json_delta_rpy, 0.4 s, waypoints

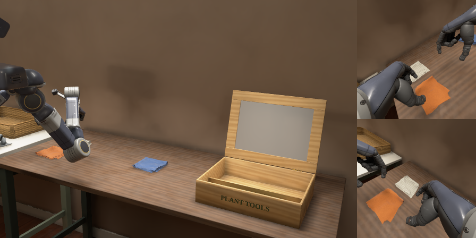R 461 -61 1007, -7 32 -95, 97 25 2, 44, tips 15 4 125, 15 82 125, 6 43 74, -10 40 66, -21 39 60. L 440 100 1004, -4 -33 -94, -97 25 -5, 36, tips 15 -10 125, 15 -78 125, 6 -44 74, -10 -40 66, -21 -39 60. Base. Camera -971 -1408 1538, 87 43 -25, 45 -89 2

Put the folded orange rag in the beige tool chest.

{"right": {"position": {"x": 10.9, "y": 18.9, "z": -16.9}, "rotation": {"roll": -2.1, "pitch": -0.8, "yaw": 12.8}, "grip": 0.25, "thumb": {"thumb_x": 0.0, "thumb_y": 15.8, "thumb_z": -0.5}, "index": {"index_x": 0.0, "index_y": -11.9, "index_z": 0.1}, "middle": {"middle_x": 0.4, "middle_y": 0.4, "middle_z": 0.0}, "ring": {"ring_x": -0.1, "ring_y": 0.0, "ring_z": 0.0}, "little": {"little_x": 0.3, "little_y": 0.1, "little_z": -0.1}}, "left": {"position": {"x": -7.7, "y": 10.5, "z": -19.5}, "rotation": {"roll": 2.4, "pitch": -2.0, "yaw": -13.7}, "grip": 0.19, "thumb": {"thumb_x": 0.0, "thumb_y": -11.7, "thumb_z": -0.5}, "index": {"index_x": 0.1, "index_y": 10.6, "index_z": -0.4}, "middle": {"middle_x": 0.1, "middle_y": 0.4, "middle_z": 0.0}, "ring": {"ring_x": -0.1, "ring_y": 0.0, "ring_z": 0.4}, "little": {"little_x": 0.1, "little_y": 0.0, "little_z": -0.6}}}
